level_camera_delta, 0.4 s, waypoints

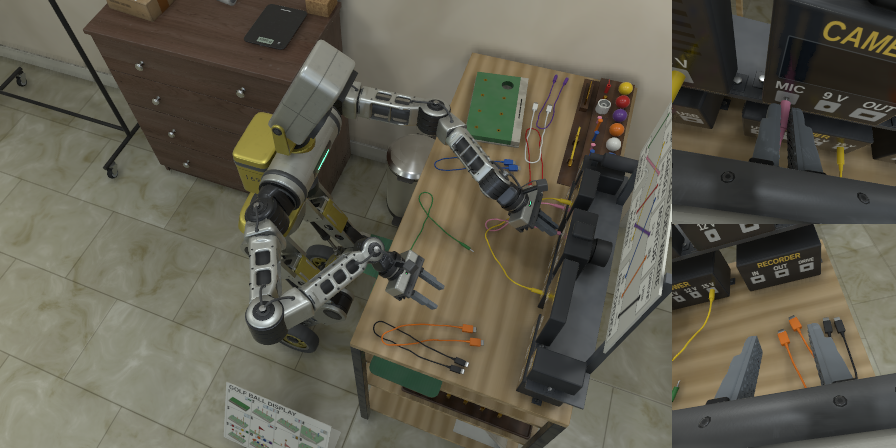R 148 1287 594, 76 57 -32, -39 0 -92, 45. L 471 1305 784, 76 58 -31, -39 1 -92, 9. Base. Camera 2292, -6 84 53, 100 7 0

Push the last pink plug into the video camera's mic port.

R501500500500500500500 L510500496500500499491 B500500500
